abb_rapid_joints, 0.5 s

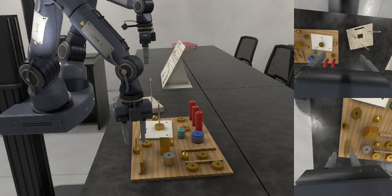R joints 19 28 -11 104 -20 41 61, 408 -404 109, 0 0 -100, 97 25 0, 41. L joints -35 32 -5 88 -15 71 37, 445 28 284, 0 0 -100, 0 100 0, 110. Torso joints 504. Base. Camera 481 -1149 483, -4 95 -31, 100 2 -6
T_ROB_R: MoveAbsJ [19.3,27.6,-10.5,103.8,-19.9,41.0,61.4], vmax, fine, tool0;
T_ROB_R: g_MoveTo 40.8;
T_ROB_L: MoveAbsJ [-34.8,31.7,-5.1,88.5,-15.5,70.9,36.6], vmax, fine, tool0;
T_ROB_L: g_MoveTo 110.0;
Set_torso [504.2];
Set_base [0.0,0.0,0.0];

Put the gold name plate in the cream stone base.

T_ROB_R: MoveAbsJ [18.8,32.7,-13.0,99.7,-17.0,39.5,69.7], vmax, fine, tool0;
T_ROB_R: g_MoveTo 26.0;
Set_base [0.0,-0.1,0.0];
